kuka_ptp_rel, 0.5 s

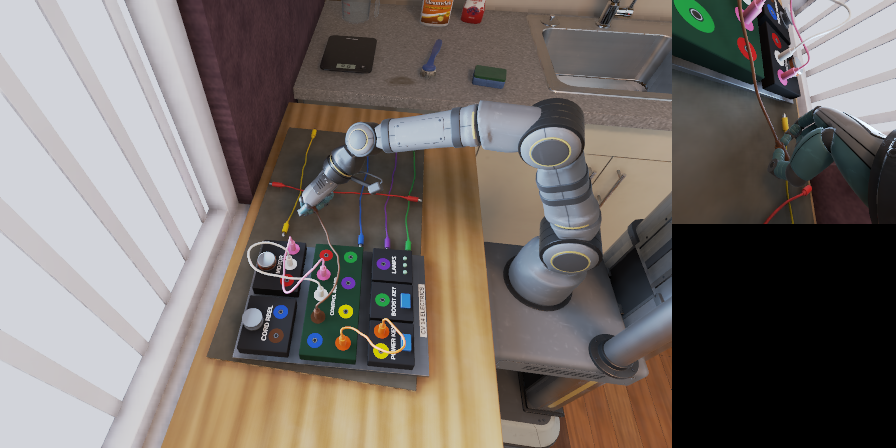R joints 11 21 -2 93 37 37 -83, 582 -47 939, 18 -20 -96, 75 66 0, 3, tips 15 27 91, 15 47 92, 5 38 52. Torso joints 466. Base. Camera 448 507 1623, 9 -61 -79, -99 -14 -1

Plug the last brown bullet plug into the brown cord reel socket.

PTP_REL {A1 0.77, A2 1.08, A3 1.03, A4 1.57, A5 1.67, A6 -2.30, A7 -2.35}
GRIP(0.0)
